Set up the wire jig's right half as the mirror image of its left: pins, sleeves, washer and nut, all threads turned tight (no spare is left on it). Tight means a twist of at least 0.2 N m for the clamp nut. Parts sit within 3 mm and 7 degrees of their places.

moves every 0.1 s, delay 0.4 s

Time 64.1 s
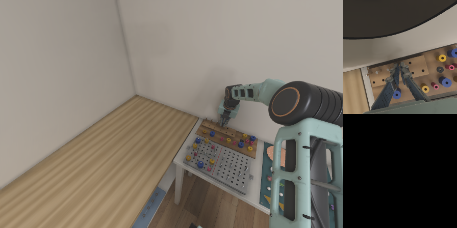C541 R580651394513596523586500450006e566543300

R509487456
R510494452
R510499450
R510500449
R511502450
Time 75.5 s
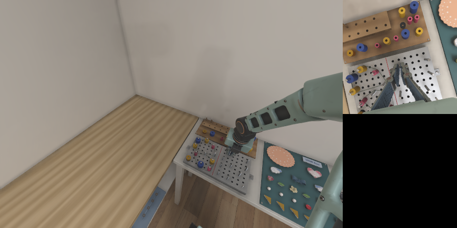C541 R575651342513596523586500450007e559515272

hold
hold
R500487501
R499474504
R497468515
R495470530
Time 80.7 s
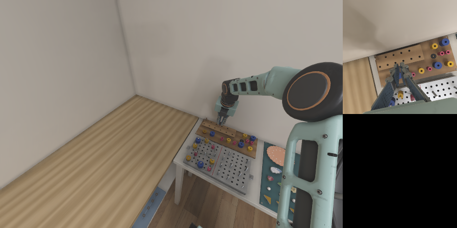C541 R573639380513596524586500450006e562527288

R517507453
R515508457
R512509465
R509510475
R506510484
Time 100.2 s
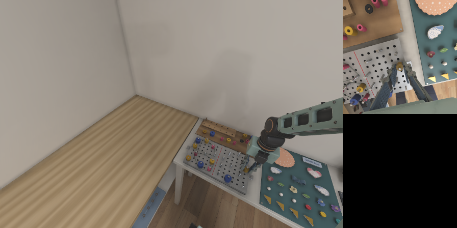C541 R589652323500600500586500450026e573517266

hold
R500486500
R499474503500501500493
R495473516500508500500
R490480532500514500500
R487489542499517500500
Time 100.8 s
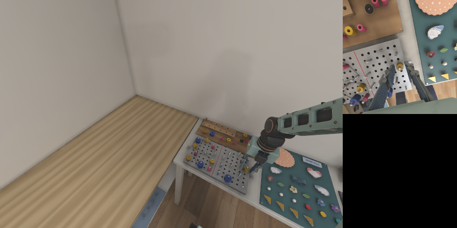C541 R589648323500600500586500450034e573516265

R486497544499518500500
R486502546500518500500
R486504546501518500500
R485506546501518500500
R486509545501518500500
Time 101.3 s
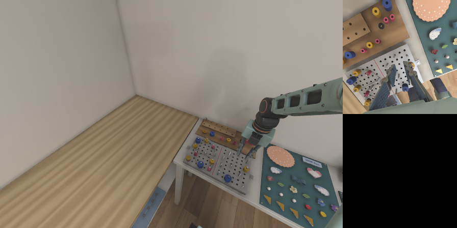C541 R583641342500600499569499428027e569518272

R488511539501516500500
R490511533501514500500
R493511523501510500500
R496510514501507500500
R498508506501504500500
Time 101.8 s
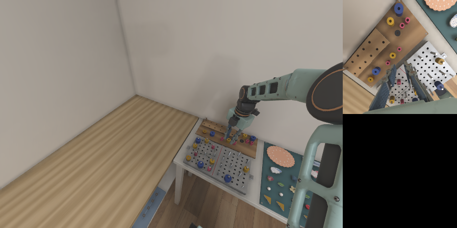C541 R576645363500600499545499411027e565530289

R499506502e504503501
R500503500
hold
hold
R500507500
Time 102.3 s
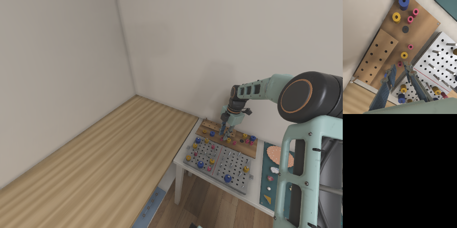C541 R574650370500600500534500406027e565536295

R500514500
R500513499
R500507500
hold
R500501500
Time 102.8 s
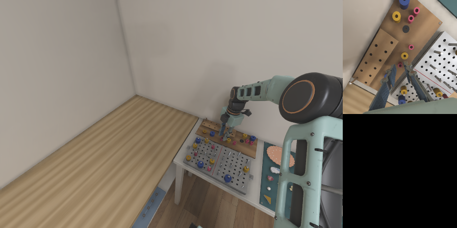C541 R574654370500600500534500406027e565537296

R500500500500500500483
hold
hold
hold
hold
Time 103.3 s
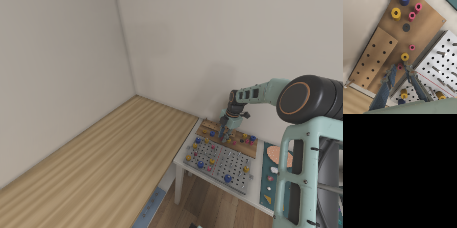C541 R574655370500600500534500406027e565538297

hold
R500500499500500500494
hold
hold
hold
hold
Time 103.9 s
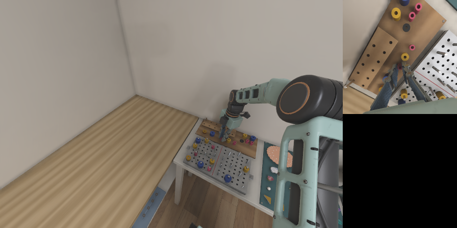C541 R574655370500600500534500406015e565538297

hold
R499488497500501500500
R497477492
R491474477500501500500
R486480463499502500500
R483483455500503500500
R482487453
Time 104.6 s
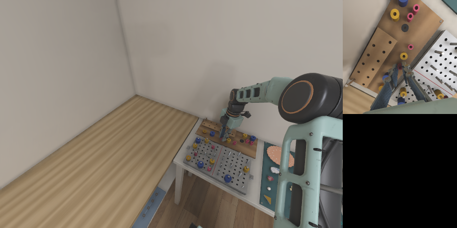C541 R573650369500600500533500406015e564534294

R482490453499502501500
R482492454498503501500
R482494453498503500500
R482496453499502500500
R484499458499502500500
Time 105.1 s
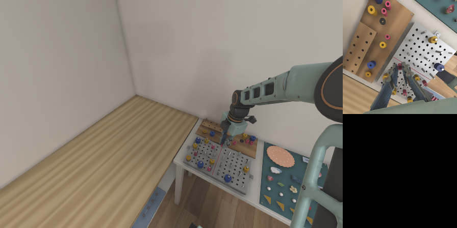C541 R565641346500600501529501404015e558517276

R487502465499502500500
R490505475
R494507484499501501500
R497507492
R499505498
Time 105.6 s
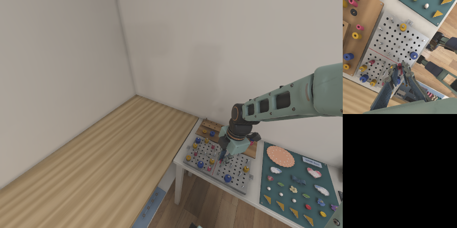C541 R556640322501600501525500403015e551508260

R500503500
R500502500
hold
hold
hold
